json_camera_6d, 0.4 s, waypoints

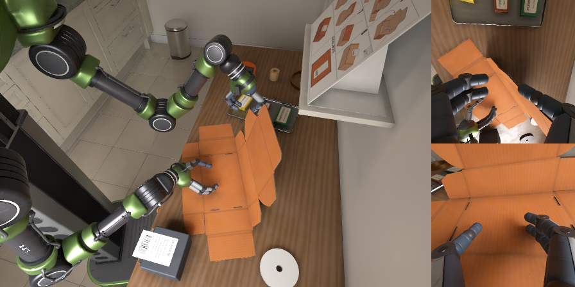R -18 122 892, 87 11 48, 20 81 -56, 73, tips 0 -45 146, 12 44 146, -12 46 147. L 108 -119 861, 18 64 75, 85 28 -44, 44, tips 0 31 129, 12 -30 130, -12 -30 130. Base. Camera 812, -4 -60 -80
{"right": {"position": [-0.018, 0.122, 0.892], "rotation": [0.448, -0.582, -0.678, 0.201, 0.805, -0.558], "gripper": 0.073, "thumb": [0.000, -0.045, 0.146], "index": [0.012, 0.044, 0.146], "middle": [-0.012, 0.046, 0.147]}, "left": {"position": [0.108, -0.119, 0.861], "rotation": [0.493, -0.717, 0.492, 0.851, 0.281, -0.444], "gripper": 0.044, "thumb": [0.000, 0.031, 0.129], "index": [0.012, -0.030, 0.130], "middle": [-0.012, -0.030, 0.130]}, "base": [0.000, 0.000, 0.000]}

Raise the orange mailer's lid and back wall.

{"right": {"position": [-0.018, 0.125, 0.899], "rotation": [0.464, -0.565, -0.682, 0.205, 0.818, -0.538], "gripper": 0.072, "thumb": [0.000, -0.045, 0.146], "index": [0.012, 0.044, 0.146], "middle": [-0.012, 0.042, 0.147]}, "left": {"position": [-0.014, -0.101, 0.869], "rotation": [0.633, -0.670, 0.387, 0.742, 0.383, -0.551], "gripper": 0.043, "thumb": [0.000, 0.030, 0.129], "index": [0.012, -0.030, 0.130], "middle": [-0.012, -0.030, 0.130]}, "base": [0.000, 0.000, 0.000]}
